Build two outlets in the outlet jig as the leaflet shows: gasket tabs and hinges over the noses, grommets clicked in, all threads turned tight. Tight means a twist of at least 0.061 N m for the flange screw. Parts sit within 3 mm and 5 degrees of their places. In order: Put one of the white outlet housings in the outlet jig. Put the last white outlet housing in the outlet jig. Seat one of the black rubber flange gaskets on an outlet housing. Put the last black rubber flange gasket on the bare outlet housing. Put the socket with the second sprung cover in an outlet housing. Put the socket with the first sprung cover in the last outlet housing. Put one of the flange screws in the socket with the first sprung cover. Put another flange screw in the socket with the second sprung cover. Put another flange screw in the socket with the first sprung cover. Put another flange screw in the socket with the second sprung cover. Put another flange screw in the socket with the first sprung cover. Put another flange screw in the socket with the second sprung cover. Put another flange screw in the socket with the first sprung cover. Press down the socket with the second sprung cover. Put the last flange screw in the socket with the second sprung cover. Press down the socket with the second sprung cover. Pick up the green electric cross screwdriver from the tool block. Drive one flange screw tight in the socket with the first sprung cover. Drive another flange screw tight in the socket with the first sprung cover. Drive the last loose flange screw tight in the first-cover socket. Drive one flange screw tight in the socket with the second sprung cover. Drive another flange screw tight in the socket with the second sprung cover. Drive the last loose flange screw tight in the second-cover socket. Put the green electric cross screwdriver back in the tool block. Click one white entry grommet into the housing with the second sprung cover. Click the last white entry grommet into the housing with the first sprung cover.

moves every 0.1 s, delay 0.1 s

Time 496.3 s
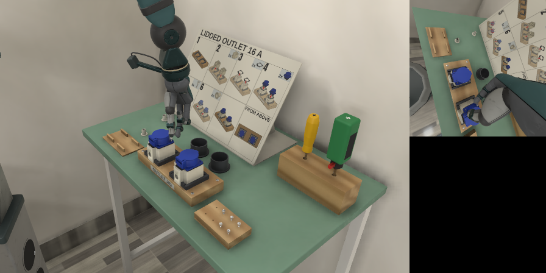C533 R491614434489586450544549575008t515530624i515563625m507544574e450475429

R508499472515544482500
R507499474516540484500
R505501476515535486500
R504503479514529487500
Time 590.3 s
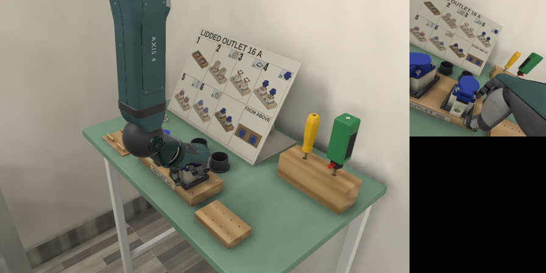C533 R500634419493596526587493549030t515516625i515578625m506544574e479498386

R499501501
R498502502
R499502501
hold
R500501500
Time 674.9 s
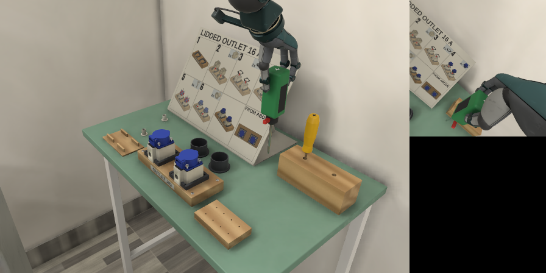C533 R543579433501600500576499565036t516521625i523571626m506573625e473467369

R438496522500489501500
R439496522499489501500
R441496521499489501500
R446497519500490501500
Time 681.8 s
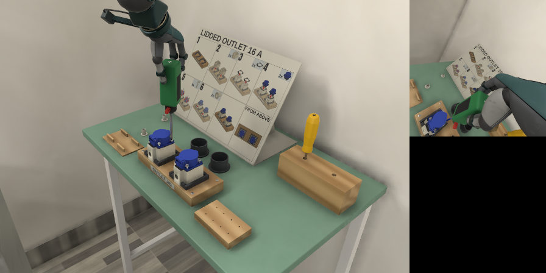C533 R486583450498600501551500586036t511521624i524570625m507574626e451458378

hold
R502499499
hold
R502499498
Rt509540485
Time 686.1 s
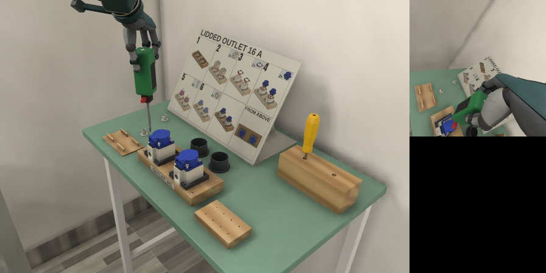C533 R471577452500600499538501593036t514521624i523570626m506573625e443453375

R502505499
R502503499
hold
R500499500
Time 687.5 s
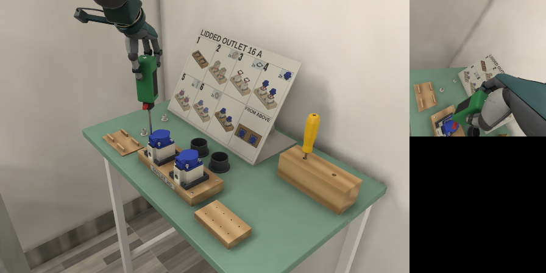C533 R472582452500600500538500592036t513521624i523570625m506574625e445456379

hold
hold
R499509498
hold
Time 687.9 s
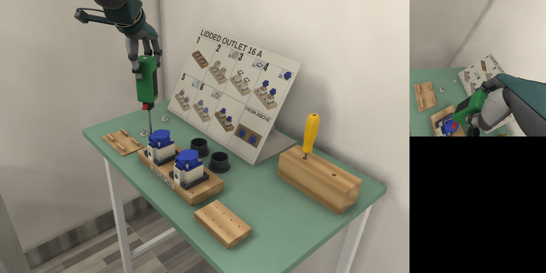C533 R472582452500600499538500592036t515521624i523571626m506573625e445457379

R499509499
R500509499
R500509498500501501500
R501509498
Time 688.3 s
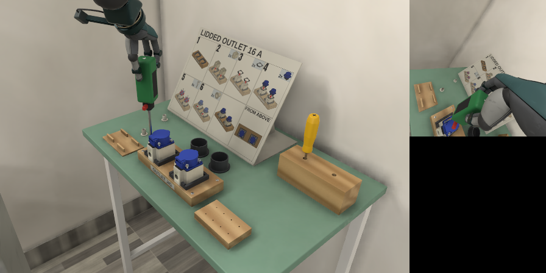C533 R472582452500600500539500592036t515521624i523571626m506573625e445457379

R501509498500501501500
hold
R501509498500501501500
hold
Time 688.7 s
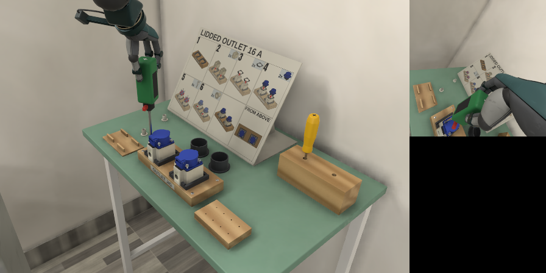C533 R472582452499600500540500592036t515521624i523571626m506573625e445457379

R501508498499501501500
R501508498499501501500
R501508499500502501500
hold
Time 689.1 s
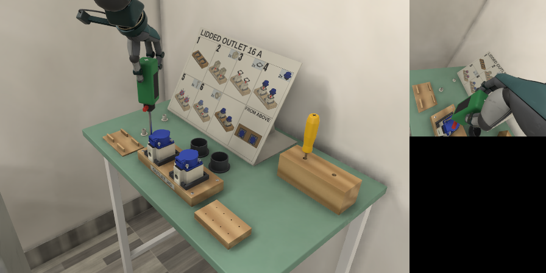C533 R473583452498600500542501591036t515521624i523571626m506573625e445457379

R500504498
R500501498
R500500499
hold
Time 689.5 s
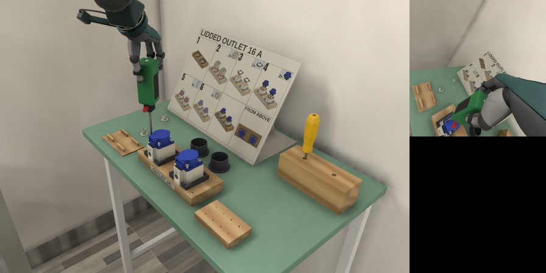C533 R473583452498600500543501590036t515521624i523571626m506573625e446457379

R500500500
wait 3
R500503500
R500506500
R500506499
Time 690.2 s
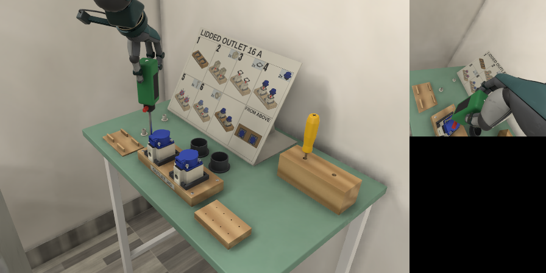C533 R473583452498600500543501590036t515521624i523571626m506573625e445457379

hold
R500503499
R500500499
R501499500
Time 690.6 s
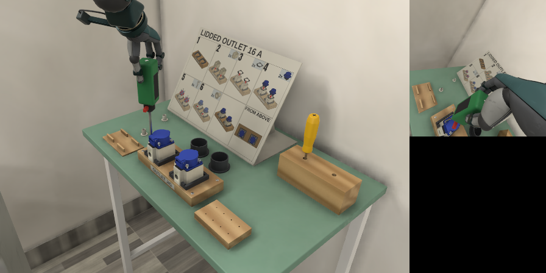C533 R473583452498600500543501591036t514521624i524570626m507574625e445457379

hold
R501500499
hold
R500500500500500500500
R497500502499495498500
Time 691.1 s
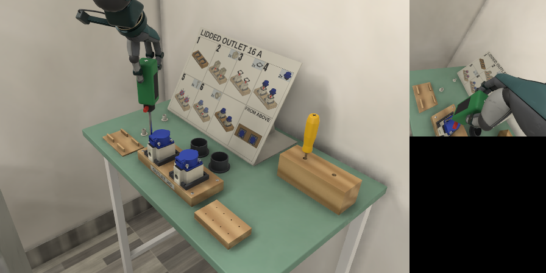C533 R473583452498600500542501591036t513521624i524570626m507574625e445457379

R493500503497491495500
R493499503498492496500
R496499501499495498500
R498498501499497499500
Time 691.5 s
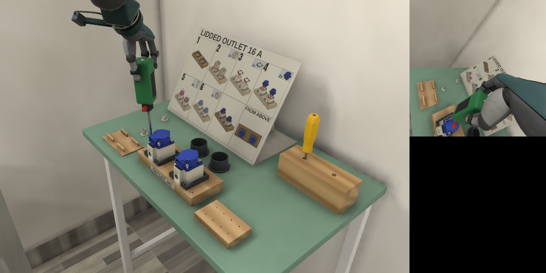C533 R470583453503600498533501594036t515521624i523570626m506573625e444457379

R498498501
R498497500500499500500
R499496500
R502496499501502501500
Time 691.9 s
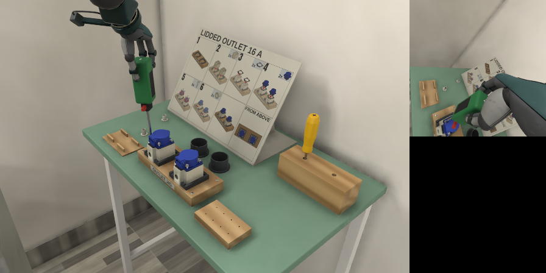C533 R470582453505600497530501595036t515521624i523571626m506573625e444456379

R504496499501504502500
hold
hold
R500499499
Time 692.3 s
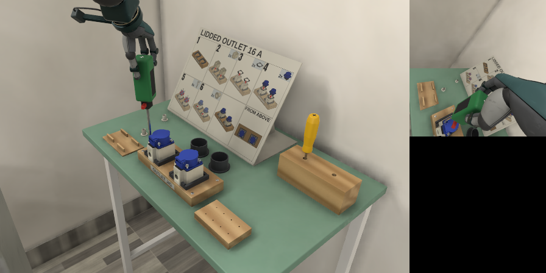C533 R471581453503600498534501594036t515521624i523570626m506573625e444456378

hold
hold
R502490500501502501500
R505482501501504502500
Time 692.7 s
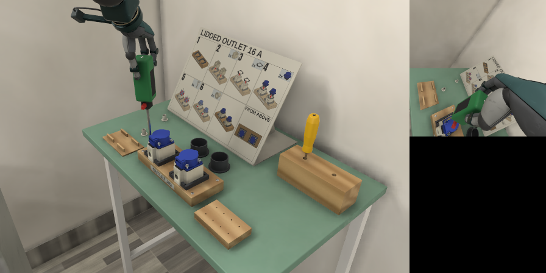C533 R471581453503600498534501594036t515521624i523570626m506573625e444456378

R512484506501504501500
R519491512501504501500
R519497513500503500500
R515499511
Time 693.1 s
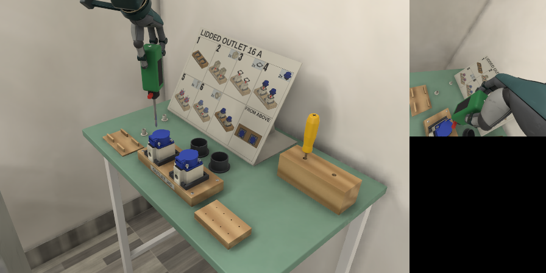C533 R476575456500600499540501592036t515521624i523570626m506573625e445455377

R509501505500501500500
R503503500
R501504500
R500506500
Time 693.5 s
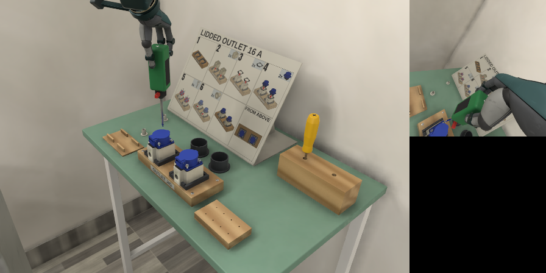C533 R479577459500600499541501591036t515521624i523570626m506573625e447457379

R500506498
R500504497
R500502499
R500500500
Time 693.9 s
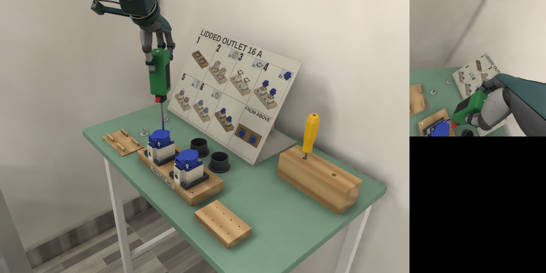C533 R479579458500600499541501591036t515521624i523570626m506573625e447458380

hold
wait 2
R502499500
R504500500500501500500
R504502500
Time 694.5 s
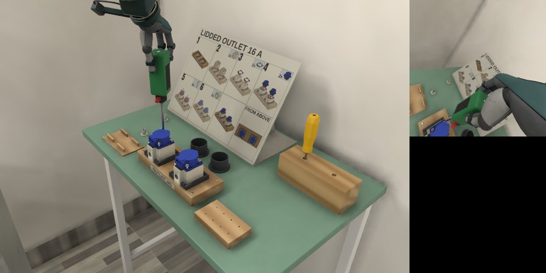C533 R480579458501600499541501591036t515521624i523570626m506573625e447459380

R501502500
R500502500
R499501499
R499500499
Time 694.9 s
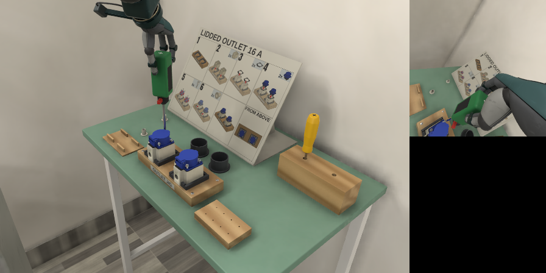C533 R481581458500600499542501591036t515521624i523571626m506573625e448459381

R498500499
R497500499
R497499499
hold
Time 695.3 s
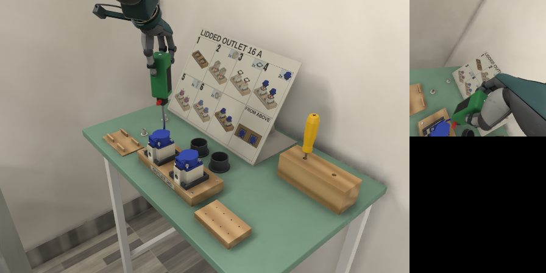C533 R480581458500600499541501591036t515521624i523571626m506573625e448459381

hold
hold
R500500500
R500500500500501501500
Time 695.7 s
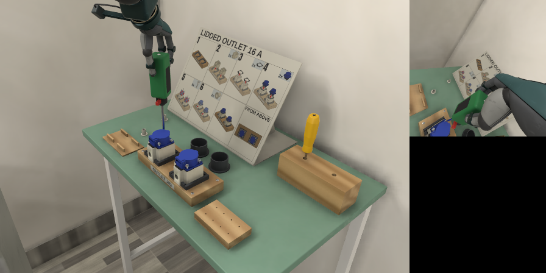C533 R480581458500600499541501591036t515521624i523571626m506573625e448459381

hold
R499501500
R499504500
R500508499
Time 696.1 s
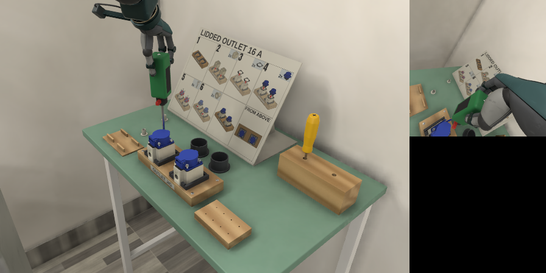C533 R480581458499600499542501591036t515521624i523570626m506573625e448460381

R500508499500500500500
hold
hold
hold
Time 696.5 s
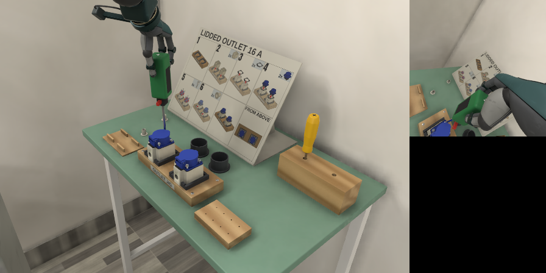C533 R480582458500600500542500591036t515521624i523570626m506573625e448460381

R499508499
hold
R500504499
R500500499
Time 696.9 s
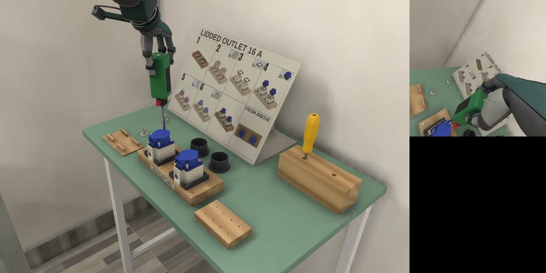C533 R479582458500600500542500591036t515521624i523570626m506573625e448460381

hold
hold
hold
hold
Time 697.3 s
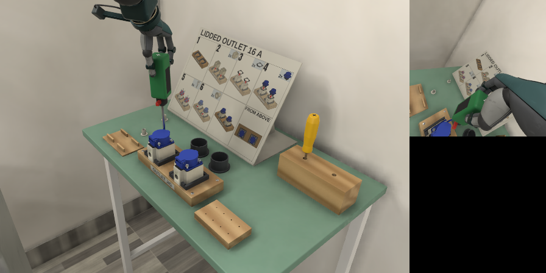C533 R479582458500600499542501591036t515521624i523570626m506573625e448460381

hold
hold
hold
hold
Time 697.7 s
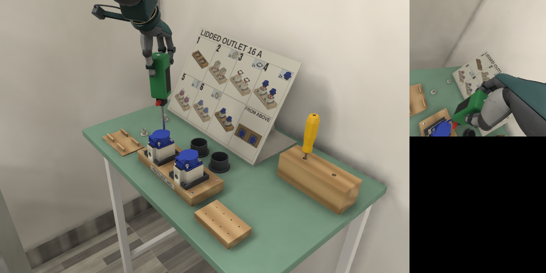C533 R479582458500600499542501591036t515521624i523570626m506573625e448460381

hold
hold
R500501500
hold
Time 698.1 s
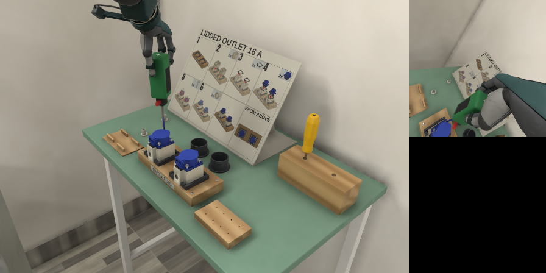C533 R479582458500600499542501591036t515521624i523570626m506573625e448460381

hold
hold
hold
hold
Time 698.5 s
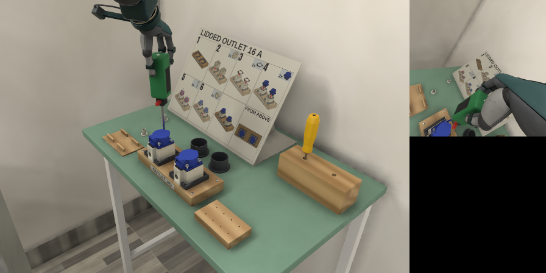C533 R479582458500600499542501591036t515521624i523570626m506573625e448460381

hold
hold
hold
hold
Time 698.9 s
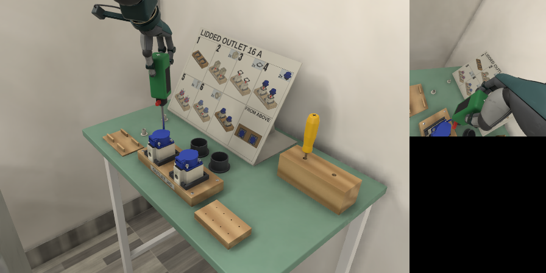C533 R479582458500600499542501591036t515521624i523570626m506573625e448460381

hold
hold
hold
hold
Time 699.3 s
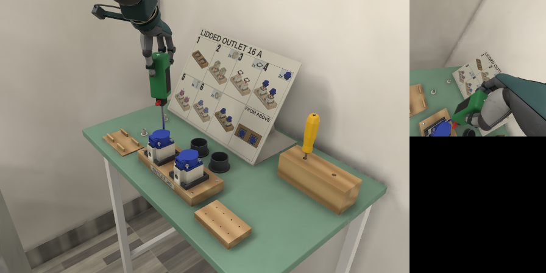C533 R479582458500600499542501591036t515521624i523570626m506573625e448460381

hold
hold
hold
hold
